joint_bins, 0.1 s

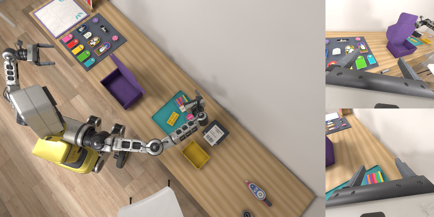R joints 111 82 -107 45 -33 76 -85, 474 -608 142, 73 47 -50, 60 -79 13, 85. L joints 26 58 11 110 -67 74 -31, 439 267 215, 48 -82 -31, -87 -50 0, 110. Torso joints 236. Base. Camera 93 -560 1130, 24 8 -97, 31 -95 0

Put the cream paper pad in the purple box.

131 122 127 120 115 140 130 197 128 128 128 128 128 128 128 255 128 128 128 128
